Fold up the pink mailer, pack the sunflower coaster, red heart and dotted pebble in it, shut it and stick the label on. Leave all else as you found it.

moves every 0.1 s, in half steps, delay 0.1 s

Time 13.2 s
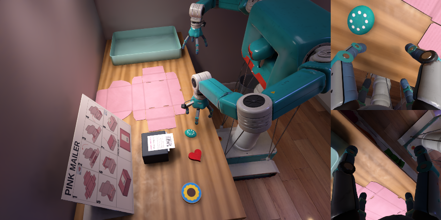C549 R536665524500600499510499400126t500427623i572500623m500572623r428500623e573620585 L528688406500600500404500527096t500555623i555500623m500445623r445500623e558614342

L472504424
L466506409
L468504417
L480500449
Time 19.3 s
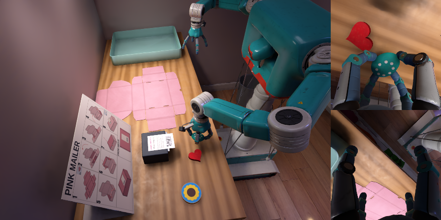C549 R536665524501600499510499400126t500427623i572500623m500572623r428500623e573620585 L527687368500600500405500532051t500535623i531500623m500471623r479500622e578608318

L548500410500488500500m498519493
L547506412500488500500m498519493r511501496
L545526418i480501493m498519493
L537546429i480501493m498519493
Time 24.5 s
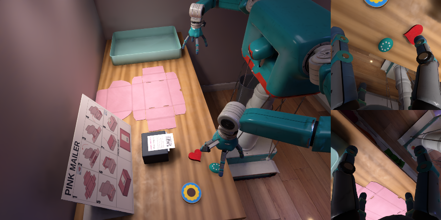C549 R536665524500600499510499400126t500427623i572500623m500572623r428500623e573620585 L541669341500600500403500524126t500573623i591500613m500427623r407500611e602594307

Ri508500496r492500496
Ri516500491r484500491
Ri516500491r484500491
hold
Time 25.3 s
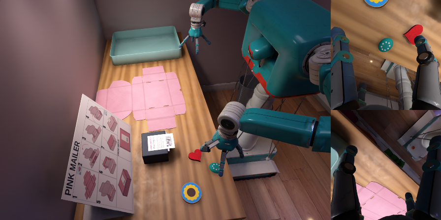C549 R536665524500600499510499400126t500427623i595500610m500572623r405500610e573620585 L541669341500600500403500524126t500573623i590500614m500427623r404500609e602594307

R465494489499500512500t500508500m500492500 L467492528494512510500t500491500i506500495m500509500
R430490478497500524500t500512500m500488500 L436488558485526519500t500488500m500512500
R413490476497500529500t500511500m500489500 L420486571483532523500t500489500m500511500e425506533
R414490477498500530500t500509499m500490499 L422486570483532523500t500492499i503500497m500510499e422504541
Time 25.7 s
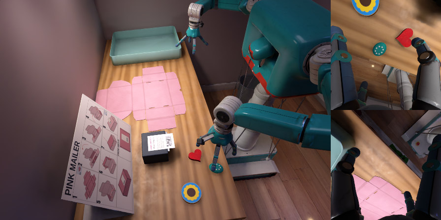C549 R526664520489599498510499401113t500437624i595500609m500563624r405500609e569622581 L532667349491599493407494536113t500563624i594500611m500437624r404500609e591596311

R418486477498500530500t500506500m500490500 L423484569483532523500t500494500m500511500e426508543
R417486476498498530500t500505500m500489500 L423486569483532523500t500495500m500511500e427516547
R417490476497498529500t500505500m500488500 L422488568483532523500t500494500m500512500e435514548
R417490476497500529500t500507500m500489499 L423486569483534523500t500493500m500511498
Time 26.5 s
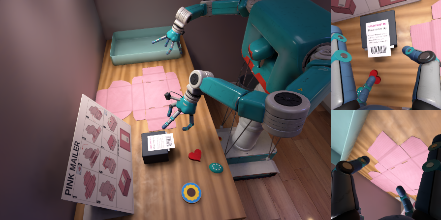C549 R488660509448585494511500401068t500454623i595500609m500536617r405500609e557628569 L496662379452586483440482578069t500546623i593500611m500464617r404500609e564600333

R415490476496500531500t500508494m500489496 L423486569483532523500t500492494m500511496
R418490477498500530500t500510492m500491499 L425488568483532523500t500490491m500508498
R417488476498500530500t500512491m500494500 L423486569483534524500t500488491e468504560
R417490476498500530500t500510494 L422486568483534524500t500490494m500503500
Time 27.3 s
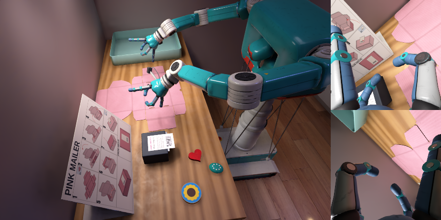C549 R449657498417555490511500401032t500476612i595500609m500522612r405500609e547634550 L461657409421560494488494599032t500524611i593500611m500478611r404500609e550605361

R437536506498500514500t500502500i501500499m500500499r499500499 L435522523490520515500t500498500i503500497m500501500r499500500
R447558519i502500498m500501500r498500498 L446558483m500499501
R459570526i502500498r498500498 L461582460499502503500m500496502
R470570525i503500497m500502501r497500497 L472582460
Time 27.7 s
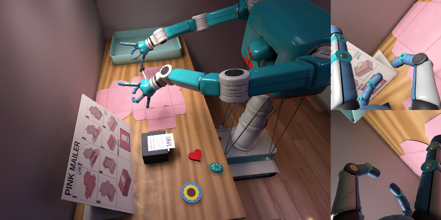C549 R436666500413548490512500401028t500478611i594500610m500520610r406500610e544637541 L448665412415553500501501600029t500522611i592500612m500480611r404500608e548615370

R486544516 L485550476
hold
Ri502500498r498500498 L504496498
R503496501
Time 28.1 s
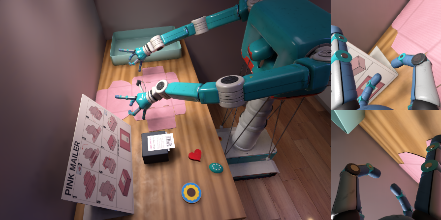C549 R433674503413548490512500401029t500478611i594500611m500521611r406500611e544639538 L445674407415553500501500600030t500522611i592500612m500479611r405500610e549620372

L502498499
R503500501 L501500502
R503514501 L500514504
R503530501i502500498r498500498 L501532506
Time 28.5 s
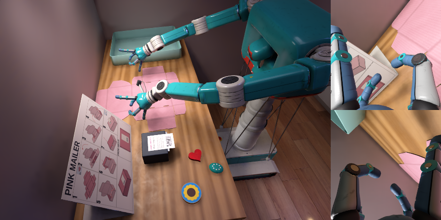C549 R433675503413548490511500401029t500479611i593500611m500521611r407500611e544639538 L445675408415553500501500600030t500522611i592500612m500479611r405500610e549622374

R502540499 L501542506
R502540499 L501538502
R503524501i502500498r498500498 L502522499
Ri504500497
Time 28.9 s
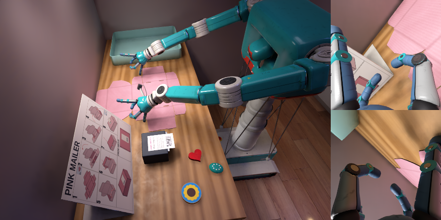C549 R433682503413548490512500401029t500479611i591500613m500521611r407500612e545641535 L445681408415553500501500600030t500522611i592500612m500479611r406500611e550626378

Rr498500498 L497516499r497500498
R496512500500500500500i507500494r496500496 L497516499
Ri507500493 Lr496500496
R498512501i508500493 Lr496500497
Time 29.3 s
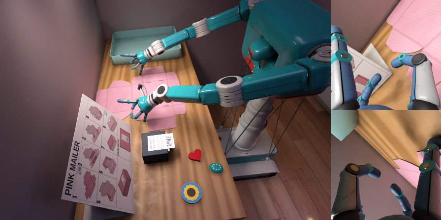C549 R433682503414549490512500401029t500479611i591500613m500521611r408500612e544641535 L445682408416555500501500600030t500522611i592500612m500479611r409500613e550626378

Ri508500492 Lr494500494
Ri509500491 Lr493500493
L496514500r492500493
R507510496i510500490 L501508506r490500491
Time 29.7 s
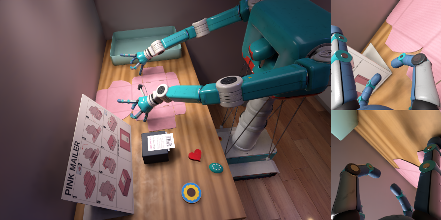C549 R433682503413549490512500401029t500479611i591500613m500521611r408500612e544641535 L445682408416555500501500600030t500522611i592500612m500479611r408500612e550626378

R514506493i510500489 L511506512502500504500
R525508492500502491500i512500488 L523508513502498495500r489500490
R534514496501502479500i512500487 L533512507501496484500
R539518498502500474500i513500487 L538516498500494478500r488500489
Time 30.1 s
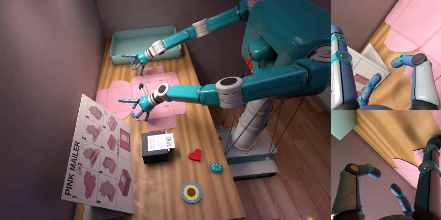C549 R436683501416553490512500401029t500479611i590500614m500521611r408500612e545641538 L448682410418558500500500600030t500522611i592500612m500479611r409500612e549624375

R541520497501500472500i513500486 L540518495501494477500r488500489
R542522494503500471500i512500486 L541520492502494474500e499484485
R542522494503500471500i512500486 L541520492502494474500
R543522491503500471500i511500487 L542522489500494475500r492500492
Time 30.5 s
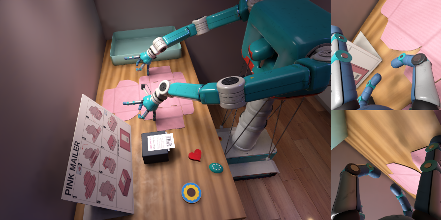C549 R444686500428569492512500401029t500479611i595500610m500521611r408500612e545639541 L456685409431572497496500600030t500522611i592500612m500479611r402500607e549620371

R543522491503500471500i509500488 L541520488500496475500
R544522488502500474500i507500489 L543518487501496477500
R543520487502500474500i506500490 L542516485503494476500r499500499
R544520486502500474500i505500492 L544516484503494476500r499500500
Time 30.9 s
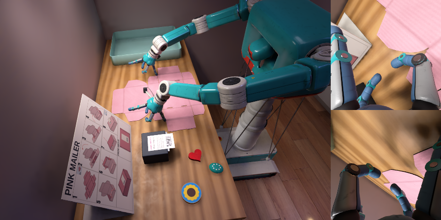C549 R453691499444582493512500401029t500479611i601500603m500521611r408500612e544638540 L465690406445583496493500600030t500522611i592500612m500479611r398500602e549619368

R544518486502500474500i504500493 L544516484501496477500r501500501
R546516485501500477500i503500494 L544512484501496479500r502500502
R547512487501502481500i502500495 L546512485502496483500r500500501
R550506487502502490500i502500495 L549506486502498490500r501500501
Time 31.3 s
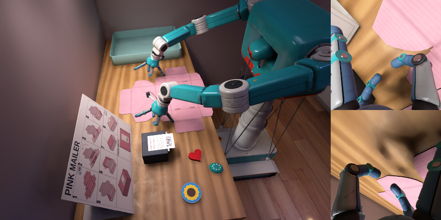C549 R463695496460592495512500401029t500479611i603500601m500521611r408500612e544639539 L474694402460592495489500599030t500522611i592500612m500479611r400500605e550619363

R552500487i502500496 L552500487r501500501
R552498484500500500500i501500496 L551498485r502500502
R552498484i501500497 L551498485r501500501
R550498483i500500497e512506523 L550500483
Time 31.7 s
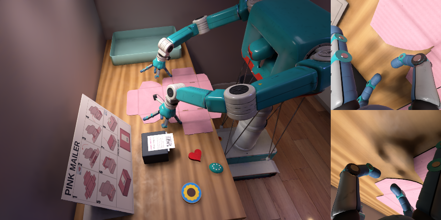C549 R474696493463593496512500401029t500479611i603500602m500521611r408500612e548642545 L485694399463593496489500599030t500522611i592500612m500479611r402500607e553616353

R549498486i500500497 L549500486
R538500491i500500497 L538502491r501500500
R526502498i501500497 L526504498
R512502501i501500497 Lr501500501
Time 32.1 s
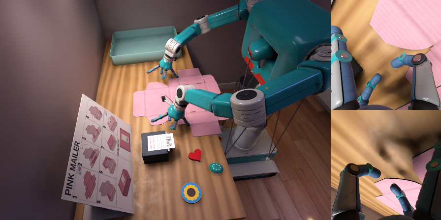C549 R483696490463593496512500401029t500479611i601500604m500521611r408500612e550642548 L494694397463593496489500599030t500522611i592500612m500479611r405500609e555614347

Ri501500496 Lr501500501
Ri501500496r498500498
Ri501500496 Lr499500499
R504500498i501500496r496500496 L504502503501500502500r499500498
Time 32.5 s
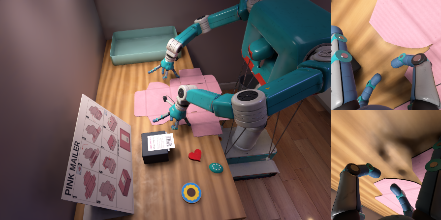C549 R484696490464593495512500401029t500479611i601500604m500521611r408500613e550642548 L495694397464593496489500599030t500522611i592500612m500479611r406500611e555614347

R514488493495500494500i502500496 L513492504506500495500
R531480486489500483500i502500496 L525484509513502486500r497500496
R547488478483498473500i500500498 L539492514522504477500r494500494
R561508470478498462500i497500503 L550510519529506469500r495500496
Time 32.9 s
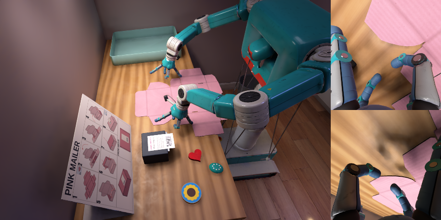C549 R491694488475596489512491401029t500479611i600500605m500521611r408500612e550642549 L500693399474597505491492599030t500522611i592500612m500479611r407500612e557614344

R567518467476498458500i497500503 L553520520531506464500r496500497
R561520470480498461500i498500502 L550520517530506466500r497500497
R541522483487498475500 L532518513520504478500r499500499
R515524494i502500498 L512518505r498500498
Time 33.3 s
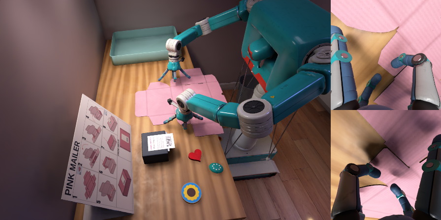C549 R504699481502597475509474404029t500479611i595500610m500521611r408500612e552647548 L510698403498597526491474596030t500522611i592500612m500479611r405500610e560620341

R502524499i502500498 L503518505
R500522500500500500500 L500518504
R502518499 L499512507r498500498
R502518499t500498501r498500498 L499506512
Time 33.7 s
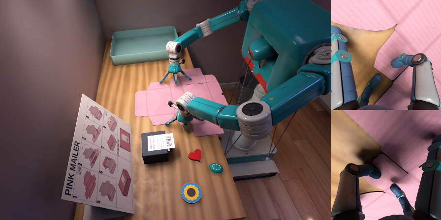C549 R503701482501597475509475403028t500480610i595500610m500521611r408500612e552648547 L510701404497597526491474596029t500522611i593500612m500479610r405500610e559622342

L498504517m500499501
R502516499t500497502r496500496 L499504516503502501500
Rt500497503 L499496512514502502500
L499488507528500501500
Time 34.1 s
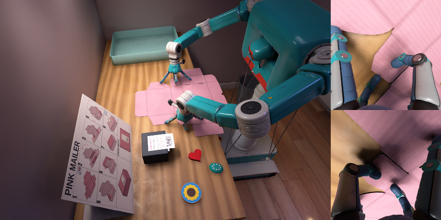C549 R503701481501597476509476403028t500480609i595500610m500521611r408500612e552648547 L510700406497596529492471595033t500522611i593500612m500476611r405500610e559623342

Rt500497504 L501480506537500501500
Rt500496504 L501476506538500503500m500505500
L498470510536500504500m500507499
L498466514536500504500m500509498
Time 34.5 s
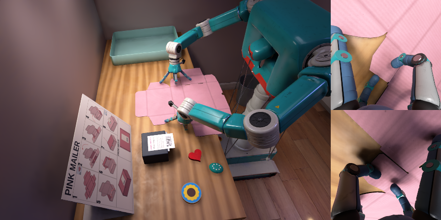C549 R503701481501597476509476403028t500479610i595500610m500521611r408500612e552648547 L510696406495586551492448585037t500522611i593500612m500471614r405500610e566627334

Rt500496504 L498464522531500504500m500511496
L497464529524500503500m500513495
L497466542514502502500m500514495
Rt500497504 L497472551m500511497
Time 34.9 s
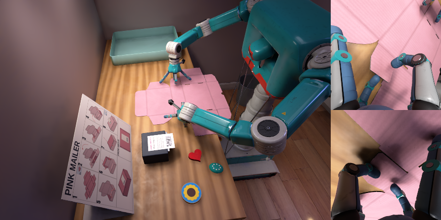C549 R503701482501597476509476403030t500478610i595500610m500521611r408500612e552647547 L510688410493576564493435576027t500522611i593500612m500481607r405500610e568629332

L497482558497502499500m500505501
L497492558490500498500m500499505
L496500561486500498500m500494508
L492500563487500500500m500493506
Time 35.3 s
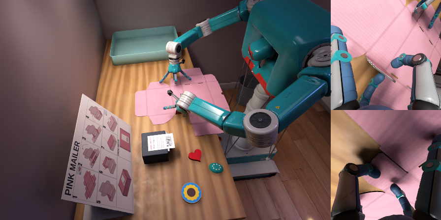C549 R503701482501597476509476403029t500478610i595500609m500521611r408500612e552647547 L509686422494580560493440580023t500521611i593500612m500485609r405500610e562626339

Rr498500498 L492510563493500499500m500493504
Rt500497505 L493520560m500494502e476506553
L495528550m500495501
Rr498500498 L496532540m500496501
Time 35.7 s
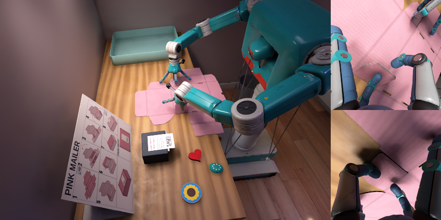C549 R503701482501597476509476403028t500479611i595500609m500521611r409500613e552647547 L508691435495582557493442581030t500522611i593500612m500478612r405500610e556626350

L498534526m500497500
L498522513
Rt500495504r496500497 L502484486498500501500
R505514497 L505446461496500500500m500500499
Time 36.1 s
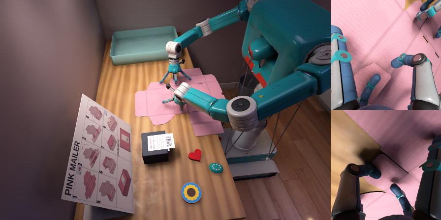C549 R503701482501597476509476403028t500480611i596500609m500521611r410500614e552647547 L508693436495582557493443582032t500522611i593500612m500476612r405500610e556628353

R504500500 L512428449488500499500m500501499
R505486504t500494504r497500497 L522432455481500499500m500502499
R502482517r497500497 L546460489469500496500
R499484528t500498501r497500497 L570490522457500495500
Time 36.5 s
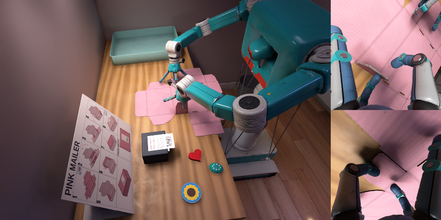C549 R503699483502597475509475404033t500474615i596500609m500521611r407500611e553646548 L513681428496589545492455589031t500522611i593500611m500477611r405500610e556615347

R499492537t500503497 L575518535452500494500
R499496537 L565538529453500495500
R499496523t500503497i501500499 L551568521453500497500
L537584515461500498500
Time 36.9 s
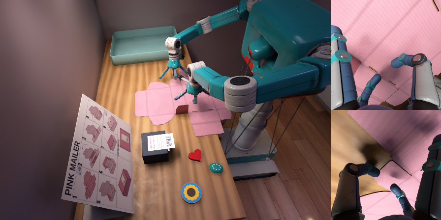C549 R503698490502597474509474404030t500477612i596500609m500521611r407500611e554646553 L527690434499599511491489599030t500522611i593500611m500478611r405500610e549611363

Rt500501499 L520558508477500499500
L508518503
hold
L502498499500500500500
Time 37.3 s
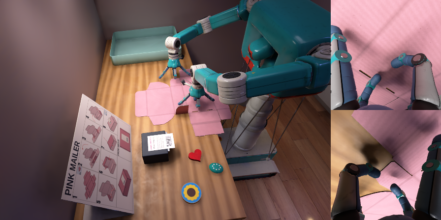C549 R503698490502597474509474404030t500478611i595500610m500521611r407500611e554645553 L530698435500600500491500600030t500522611i593500611m500478611r405500610e548614371

L500498500
hold
R502496499
hold
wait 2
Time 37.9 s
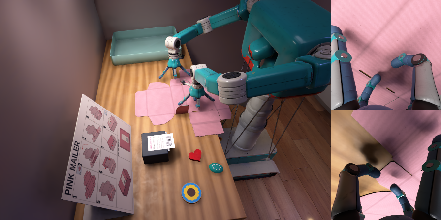C549 R503698490502597474509474404030t500478611i595500610m500521611r407500611e554645553 L529698435500600500491500600030t500522611i593500611m500478611r405500610e548614371

R504500500500498500500 L506510503500498500500
R504504500 L511522508
R504514500500498500500 L510524506500498500500
R504520498 L505518502
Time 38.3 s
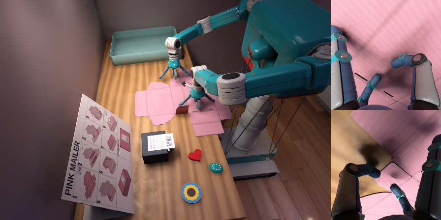C549 R503700489502597474510474404030t500478611i595500610m500521611r407500611e555646553 L531701436500600500490500599030t500521611i593500611m500478611r405500610e549617372

R503514492 L504512498i505500496
R502504487 L504512498i503500497r499500499
R501500484 Lt500498500i501500499m500505499r501500500
R503500485497500499500 Lt500495498i497500503m500510496r503500502
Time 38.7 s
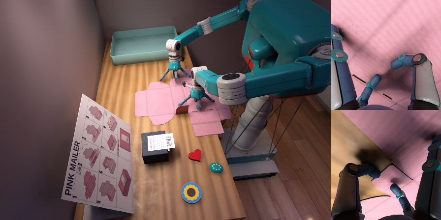C549 R504701487502597475510475404030t500477611i595500610m500521611r407500611e554647551 L531702436499600500489499599029t500520609i596500609m500479609r405500610e549617372

R502492490486500498500 Lt500492496i495500504m500514492r505500504
R503484494473498496500t500502500 Lt500494498m500510495r507500506
R503476496464498496500t500504500 Lt500506504i501500499m500492505r501500501
R503472496461500495500t500505499
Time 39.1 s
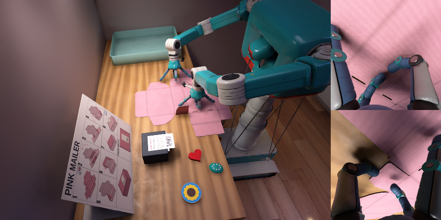C549 R504699487504591460510459409033t500475613i595500610m500521611r407500611e557649554 L531702436500600500489500599012t500515607i596500608m500489605r405500610e549618372

R503470492462500497500t500506498 Lr500500499
R503468489465500498500 Lt500507505m500493504
R504466482471500497500t500506497 Lt500507505i499500501m500493504
R503464480478500498500t500501499 Lt500507505m500492504
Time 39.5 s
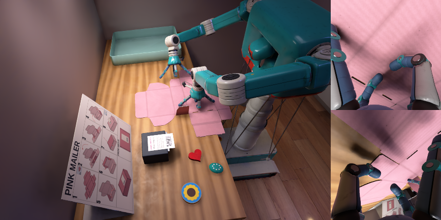C549 R504692484506579439509439421027t500480611i595500610m500521611r407500611e561651557 L531702436500600500490500599022t500518608i597500608m500482608r406500610e549617372

R502468474488500499500t500498500 Lt500508506m500492505
R503472467t500498501 Lt500508506m500492505
R504476455504500500500 Lt500509506m500492505r499500499
R505484450512500501500 Lt500509506m500491505r499500498
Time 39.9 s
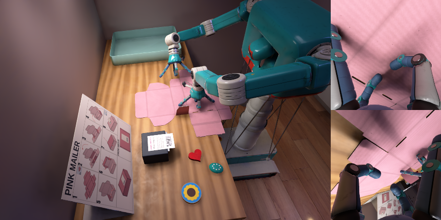C549 R505686477507577436508436424029t500479611i595500610m500521611r406500611e559651554 L531702436500600501490499599025t500519609i596500608m500481609r406500610e549617372

R506494443514500502500 Lt500510506m500491505r499500498
R505500441513500502500 Lr498500497
R506510438507500501500 Lt500510506m500491505r498500497
R506520443 Lm500491506r498500497
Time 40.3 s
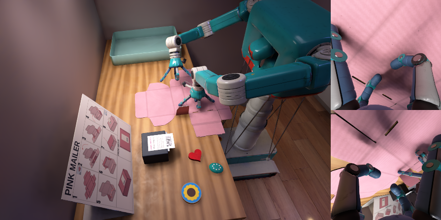C549 R506688463506582443509442419029t500479611i595500610m500521611r406500611e554650545 L531702436500600501490499599028t500521610i596500609m500479610r406500610e549617372

R505530450 Lt500510507m500491506r498500496
R505534461 Lt500510507m500490506r497500496
R502532474 Lr497500495
R501522488 Lr496500494
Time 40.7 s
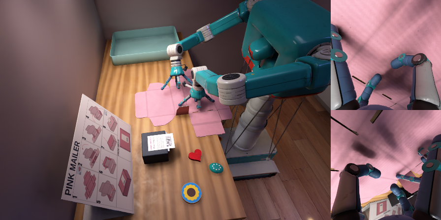C549 R507694455506582443509442419029t500479611i595500610m500521611r406500611e553653538 L531701436499600501489499599029t500521611i596500609m500479611r406500610e549617372

R498484514503500501500 Lt500510507r497500497
R499444541505500502500 L502508499m500490506r498500498
R503426553510500502500 L502484499t500511507
R513430550516500501500 L502454499r498500498
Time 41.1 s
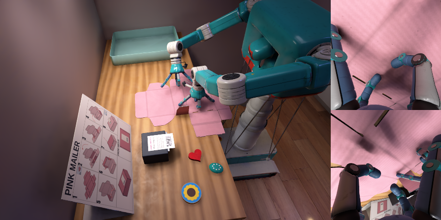C549 R507684464505585448509447416029t500479611i595500610m500521611r406500611e553649544 L531699436500600500489500599044t500529616i596500609m500472616r406500611e549616371

R534444525528500501500 L501430497504500500500t500504502m500499500r498500498
R556458503538500503500 L503418494509500500500t500494496m500506496r498500498
R565468491543500505500 L503420494512500501500t500491494m500508495r498500498
R561472491539500505500 L502428495510500502500r498500498
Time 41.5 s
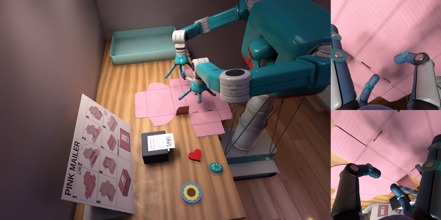C549 R517677465503595469510469405029t500479611i595500610m500521611r406500611e548641545 L531685435500600506490494599037t500525614i596500609m500475613r407500612e549607365

R538482496524500503500 L501452497505500502500r498500498
Lr498500498
Lr496500496
hold
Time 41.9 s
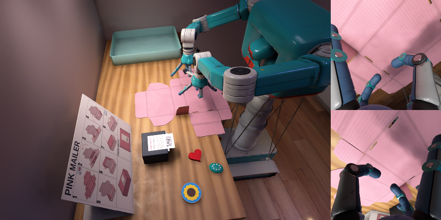C549 R522675465502598480510479403029t500479611i595500610m500521611r406500611e546639542 L531679435499600508490492599031t500522611i596500609m500478611r408500613e549604363

R498500505 L502504499
R477510530497500499500 L503534501490498498500
R452522559496498500500 L504568503483498498500e492530545
R442530575495498498500 L502584504487498498500
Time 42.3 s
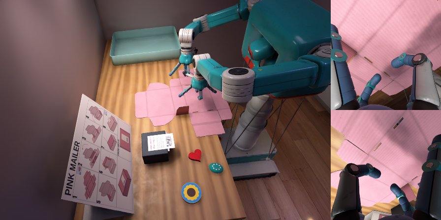C549 R516678471502598478511478403029t500479611i595500610m500521611r406500611e548639546 L531687435500600502489498599031t500522611i596500609m500478611r408500612e548607367

R442530575495498498500 L502580499496498500500
R446530569496498500500 L503548496
R448536565 L502516499
R470560543498500501500 L501498502
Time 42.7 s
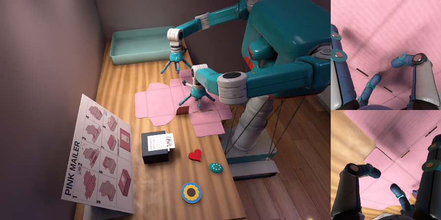C549 R504685486503597475512475404029t500479611i595500610m500521611r406500611e551639553 L531698434500600500488500599031t500522611i596500609m500478611r408500612e548614370

R490578519
R501554502
hold
R502498499
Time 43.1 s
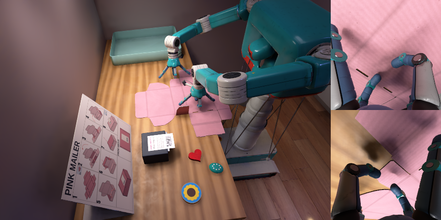C549 R502697489503597474512474404029t500479611i595500610m500521611r406500611e553644553 L531698434500600500488500599031t500522611i596500609m500478611r408500612e548614370

hold
R503498501 L502500499
R504508498 L500510500
R503520496 L501520502
R502524495 L503524501
